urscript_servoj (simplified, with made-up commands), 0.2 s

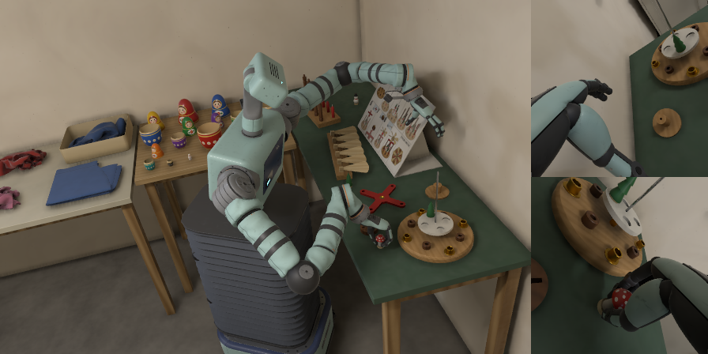R joints 59 40 -54 123 65 -123 114, 484 -86 832, 7 -6 -100, 100 4 7, 9, tips 12 25 104, 18 47 105, 4 44 104. L joints 80 82 -50 100 116 -77 29, 570 278 1023, 0 0 -100, -85 52 0, 81, tips 13 26 94, 18 -104 94, 3 -104 96. Torso joints 179. Base. Camera 674 -1178 1897, -37 74 -57, 93 34 -16
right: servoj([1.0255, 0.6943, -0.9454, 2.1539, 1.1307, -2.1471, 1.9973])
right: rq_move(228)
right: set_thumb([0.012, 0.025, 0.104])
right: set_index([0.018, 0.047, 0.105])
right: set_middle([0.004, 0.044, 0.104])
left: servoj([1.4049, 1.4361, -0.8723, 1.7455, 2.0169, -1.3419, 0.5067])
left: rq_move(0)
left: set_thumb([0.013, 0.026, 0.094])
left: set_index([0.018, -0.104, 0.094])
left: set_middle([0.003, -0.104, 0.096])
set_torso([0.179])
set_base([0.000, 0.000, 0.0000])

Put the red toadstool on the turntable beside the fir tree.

right: servoj([1.1100, 0.6161, -0.9071, 2.0663, 1.2781, -2.3360, 2.1621])
right: rq_move(255)
right: set_thumb([0.013, 0.032, 0.102])
right: set_index([0.017, 0.042, 0.103])
right: set_middle([0.004, 0.043, 0.104])
left: servoj([1.4044, 1.4357, -0.8723, 1.7441, 2.0172, -1.3416, 0.5053])
left: set_middle([0.004, -0.104, 0.095])
set_base([0.000, 0.000, -0.0003])
